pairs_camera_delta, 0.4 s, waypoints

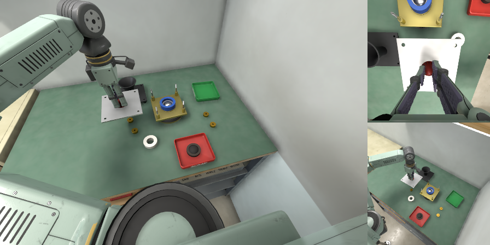R -228 -80 525, 0 62 78, 31 74 -59, 16. Base. Head -15 52. Camera 519, 0 -62 -79

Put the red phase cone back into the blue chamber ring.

position x=+132 y=-79 z=+7 rotation rx=+0.5 ry=+0.3 rz=+0.4 grip=-6 | base forward=+0 left=+0 turn_left=+0.0
